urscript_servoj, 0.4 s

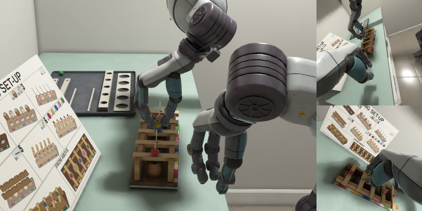R joints 88 23 -96 104 40 -91 103, 664 50 129, 1 -1 -100, 95 -31 1, 9, tips 22 42 153, 34 72 155, 9 71 155. L joints 48 54 -32 92 94 -82 -61, 638 349 141, 0 0 -100, -15 99 0, 20, tips 21 -38 153, 30 -78 155, 6 -78 154. Torso joints 554. Base. Camera 923 974 559, -25 -89 -38, -96 26 2
servoj([1.5347, 0.3935, -1.6740, 1.8213, 0.6913, -1.5946, 1.8000]) # right
rq_move(235) # right
set_thumb([0.022, 0.042, 0.153]) # right
set_index([0.034, 0.072, 0.155]) # right
set_middle([0.009, 0.071, 0.155]) # right
servoj([0.8329, 0.9432, -0.5660, 1.5985, 1.6491, -1.4336, -1.0576]) # left
rq_move(213) # left
set_thumb([0.021, -0.038, 0.153]) # left
set_index([0.030, -0.078, 0.155]) # left
set_middle([0.006, -0.078, 0.154]) # left
set_torso([0.554])
set_base([0.000, 0.000, 0.0000])

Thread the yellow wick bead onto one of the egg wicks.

servoj([1.5150, 0.3924, -1.6752, 1.7998, 0.6875, -1.5791, 1.7953]) # right
rq_move(255) # right
set_thumb([0.022, 0.047, 0.152]) # right
set_index([0.033, 0.070, 0.154]) # right
set_middle([0.009, 0.069, 0.153]) # right
rq_move(212) # left
set_base([0.000, 0.000, 0.0001])
